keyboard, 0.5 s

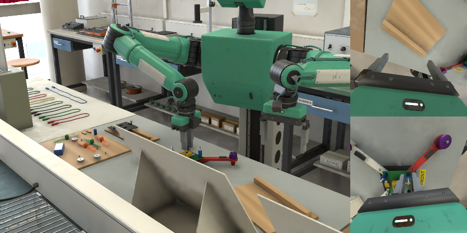R 20 625 1456, 0 100 0, 66 0 75, 21. L 294 509 1171, 0 100 0, -79 0 61, 110. Base. Camera 680, -1 33 94, 100 4 0

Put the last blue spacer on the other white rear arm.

R> a19 r40 w12
